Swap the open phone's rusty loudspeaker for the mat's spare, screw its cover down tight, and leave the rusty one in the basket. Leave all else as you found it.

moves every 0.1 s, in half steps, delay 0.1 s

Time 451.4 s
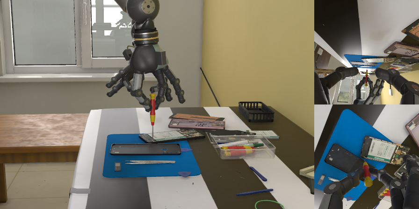C513 R497567522508600504575491566005t500488644i523578645m500511646r477578645e515465458 L491571578504571429600500505029t500525629i523398629m500478631r477397629e438466654

R496504500
R498506499
R499506497
R499504497
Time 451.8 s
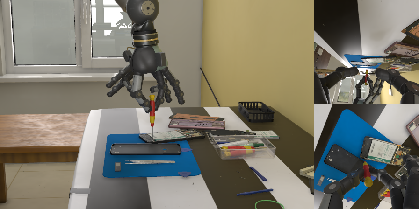C513 R496568523508600504575491566005t500488644i523578645m500511646r477578645e515466459 L491571578504571429600500505029t500525629i523398629m500478631r477397629e438466654

hold
hold
R499504497500452500500
R499504497500404500500e503482484
R498504495500386500500
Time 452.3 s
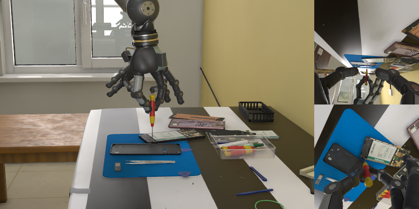C513 R496568523508600505565491576005t500488644i523578645m500511646r477578645e515465458 L491572579504571429600500505029t500525629i523398629m500478631r477397629e438466654

R500504496499384502500e503474488
R502504496499384502500
R502504496500384500500e502468505
R501504498500384500500
